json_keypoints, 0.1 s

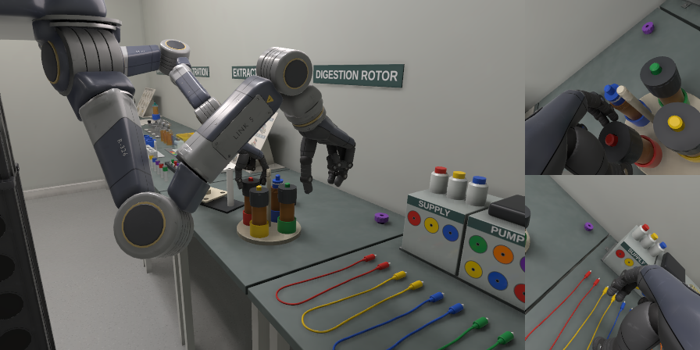R 452 -380 1033, 0 0 -100, 99 15 0, 57, tips 15 10 124, 24 83 125, 6 83 125, -10 40 66, -21 39 60. L 499 -5 921, 0 0 -100, -100 -6 1, 57, tips 15 -10 124, 24 -82 125, 6 -82 125, -10 -40 61, -22 -40 55. Base. Camera 26 -891 1245, 48 83 -29, 87 -50 -1
{"right": {"points": [451.0, -380.5, 1152.9, 413.2, -386.0, 1032.8, 489.8, -374.6, 1033.1], "thumb": [14.7, 10.4, 124.2], "index": [23.6, 82.8, 125.0], "middle": [6.3, 82.9, 124.9], "ring": [-9.7, 40.2, 65.8], "little": [-21.1, 38.9, 59.6]}, "left": {"points": [499.5, -4.1, 1040.7, 460.4, -7.2, 920.9, 537.4, -2.2, 920.5], "thumb": [15.0, -10.0, 124.2], "index": [23.9, -82.2, 125.2], "middle": [6.0, -82.3, 125.0], "ring": [-9.8, -40.3, 60.9], "little": [-21.8, -39.7, 54.7]}, "base": [0.0, 0.0, 0.000]}

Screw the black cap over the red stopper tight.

{"right": {"points": [451.2, -381.4, 1152.0, 413.6, -386.8, 1031.9, 489.8, -375.5, 1032.2], "thumb": [14.4, 10.6, 124.4], "index": [24.3, 83.1, 125.0], "middle": [6.1, 83.2, 125.1], "ring": [-9.8, 40.2, 65.6], "little": [-20.9, 38.8, 59.7]}, "left": {"points": [499.3, -5.9, 1040.0, 465.1, -25.7, 920.2, 531.9, 13.9, 919.8], "thumb": [15.0, -10.2, 124.2], "index": [23.9, -81.6, 125.2], "middle": [6.5, -82.9, 125.0], "ring": [-9.9, -40.0, 62.5], "little": [-21.5, -39.3, 58.6]}, "base": [0.1, 0.1, 0.000]}
